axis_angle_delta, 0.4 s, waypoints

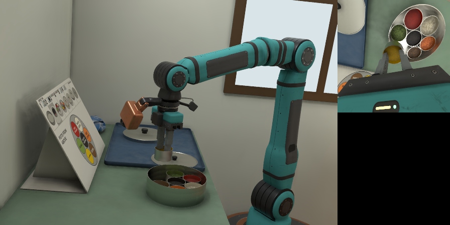R 526 316 125, 0 0 -100, -58 81 0, 31. Camera 515 1439 511, 1 -97 -24, -99 -3 10

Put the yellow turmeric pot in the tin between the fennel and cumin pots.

position: 0.4 3.4 -1.5; rotation: 0.32 -0.19 0.93 1.1; gripper: 3.4
